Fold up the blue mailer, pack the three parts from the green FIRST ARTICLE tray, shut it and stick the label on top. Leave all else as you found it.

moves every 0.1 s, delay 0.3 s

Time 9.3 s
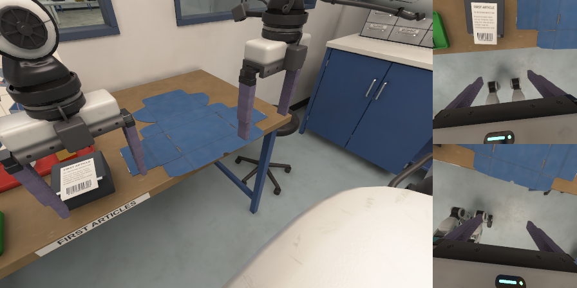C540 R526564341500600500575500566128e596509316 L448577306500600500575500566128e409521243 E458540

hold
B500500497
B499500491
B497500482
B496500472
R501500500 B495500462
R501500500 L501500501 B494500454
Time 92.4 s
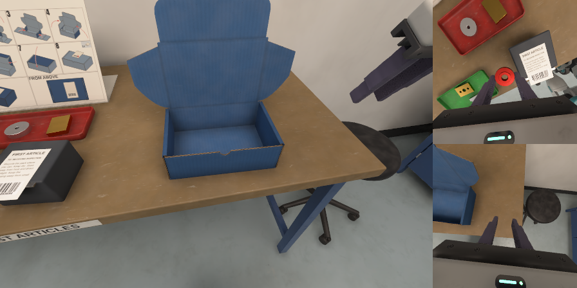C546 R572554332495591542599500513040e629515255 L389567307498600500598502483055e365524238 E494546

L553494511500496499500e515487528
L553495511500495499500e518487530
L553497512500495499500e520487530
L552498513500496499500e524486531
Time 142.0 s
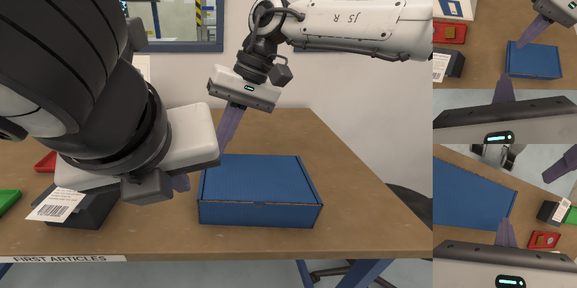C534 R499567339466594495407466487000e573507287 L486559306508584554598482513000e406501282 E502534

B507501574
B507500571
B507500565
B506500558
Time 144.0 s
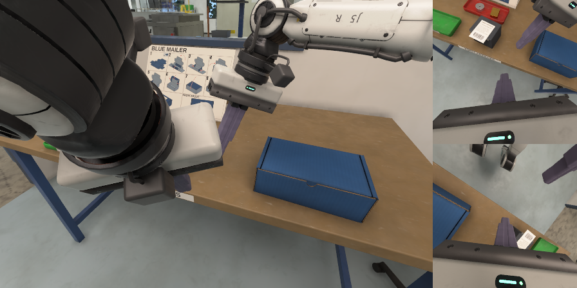C534 R500567339466594496407466487000e573507290 L486559306507584555598483513000e407501284 E502534

hold
hold
hold
hold
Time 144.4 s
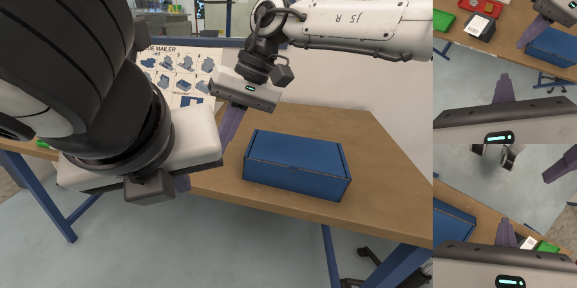C534 R499567339466594495407466487000e574507287 L486559306507584554598483513000e407500282 E502534

hold
R511500502501496499500 L494498509504505506500
R522500504502492498510 L489497518508511512510
R527501505502490497507 L488496521509513513507
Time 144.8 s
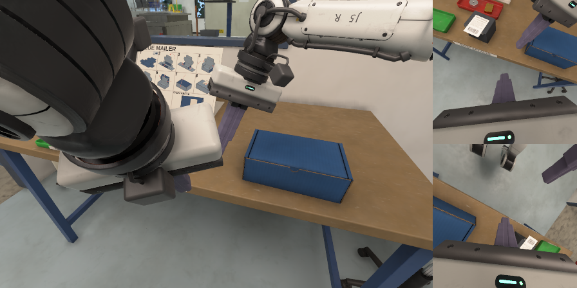C534 R500567339467594495407466486000e574507287 L486559307507583555598484512000e407500282 E502534

R526501505502490497508 L487496521508512513508
R525501505502490497500 L487496521509512513500
R526501505502490497509 L488495521509512514500
R526501504502490497500 L488496521509512514505
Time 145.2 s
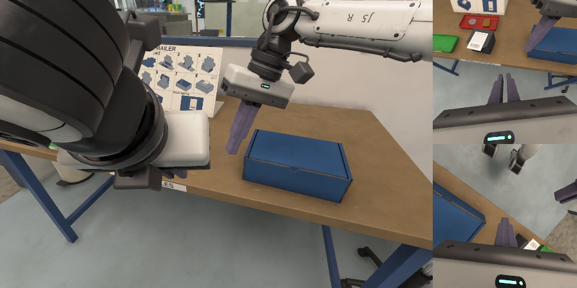C534 R510567341471595494408470473000e578508287 L481558315503577563600501494010e405501282 E502534

R526501505502490497503 L488495521509513513505
R526501505502490497500 L488495521509513513500
R525501505503490497500 L488495521509512513500e488503493
R526500505503491497500 L489496520509512513500e487503492
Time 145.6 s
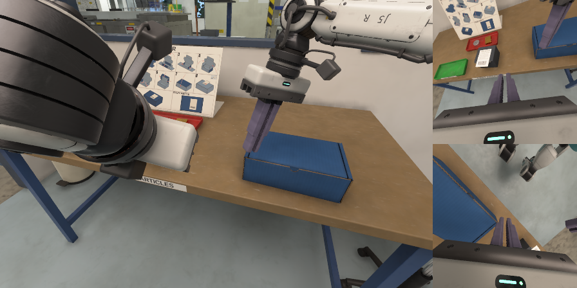C534 R523568343476597493413476456011e581510286 L475555326501567574593526475011e400503280 E502534

R526500505502491497504 L489496519509512513504
R525500505502490497500 L488497519509512513500
R526501505502490497500 L488498518509513513500
R526500505502490497500 L487500516509513513500
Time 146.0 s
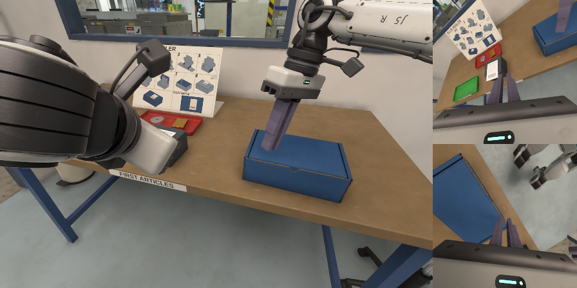C534 R533568345481598494419480445015e585510286 L471554334503558582582546465015e394506277 E502534

R526500505502490496504 L486501515509512513505
R525501506503491497500 L486503514509512513500
R525501506503491497500 L486504512509512513500
R526501505502490497500e505498497 L484506510509512513500
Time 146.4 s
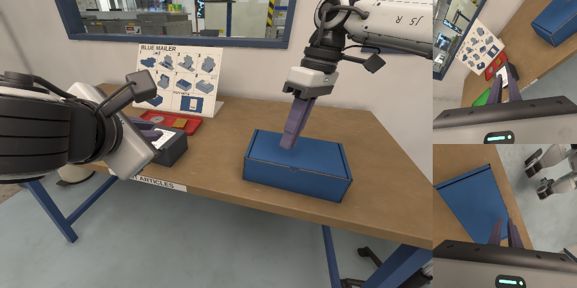C534 R545568347486599494428486432019e588511285 L465553341509547588563566458020e385512272 E502534

R526500505502490497505 L483508508509513513504
R525500505502490497500 L483510507509513513500
R525500506502490497500 L482512506509512513500
R526501506503491497500 L481513504509512513500
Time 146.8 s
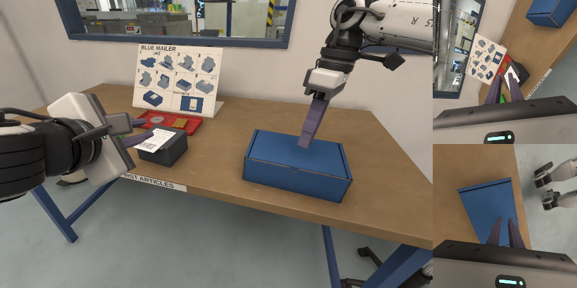C534 R556568350491600496439492422024e591511283 L458556346518537591539582459024e375521264 E502534

R526501505503491497504 L481513503509512513504
R525500505502490497500 L481514503509512513500
R525500506502490497500 L481514503508512513500
R525500506502490497500 L483513502507511512500
